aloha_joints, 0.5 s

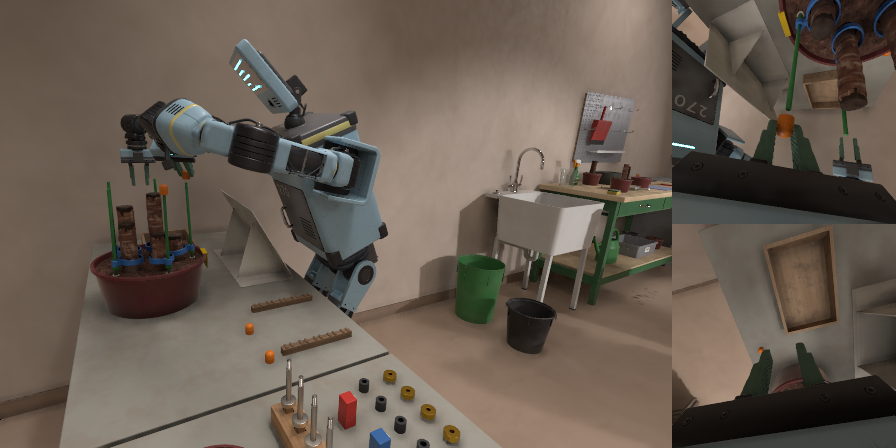R joints 138 50 -113 82 -73 90 -61, 552 -364 1071, 0 0 -100, -100 1 0, 34. L joints 125 27 -87 90 -41 74 -60, 441 -7 1151, -36 -61 -71, 86 -51 1, 21. Torso joints 444. Base. Camera 607 1177 1301, -49 -83 -25, -87 50 4
[2.174, 0.477, -1.522, 1.566, -0.716, 1.289, -1.047, 0.19, 2.414, 0.865, -1.981, 1.431, -1.274, 1.563, -1.056, 0.31, 0.444, 0.000, 0.000, 0.000]

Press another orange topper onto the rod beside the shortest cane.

[2.146, 0.482, -1.532, 1.582, -0.738, 1.266, -1.057, 0.00, 2.414, 0.865, -1.981, 1.431, -1.274, 1.562, -1.056, 0.31, 0.444, 0.000, 0.000, 0.000]
